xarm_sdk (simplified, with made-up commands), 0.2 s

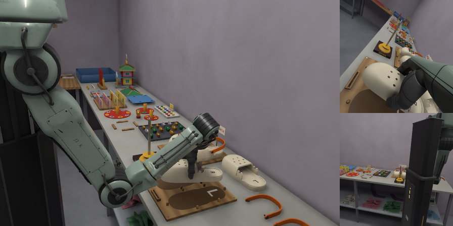R 247 474 125, 0 0 -100, -68 74 0, 73, tips 19 12 149, 27 104 150, 5 104 150, -16 102 145. Base. Camera 689 -320 667, -53 78 -33, 82 57 4
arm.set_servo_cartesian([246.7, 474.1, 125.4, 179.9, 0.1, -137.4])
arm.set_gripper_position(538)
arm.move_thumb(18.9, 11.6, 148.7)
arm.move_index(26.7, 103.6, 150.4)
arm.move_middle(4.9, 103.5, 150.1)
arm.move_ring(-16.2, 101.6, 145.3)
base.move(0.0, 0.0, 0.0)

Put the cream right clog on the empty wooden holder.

arm.set_servo_cartesian([210.0, 500.1, 111.8, 179.9, 0.3, -128.4])
arm.set_gripper_position(427)
arm.move_thumb(19.0, 25.5, 147.8)
arm.move_index(26.4, 94.8, 150.5)
arm.move_middle(5.0, 99.5, 149.8)
arm.move_ring(-16.0, 99.7, 145.2)
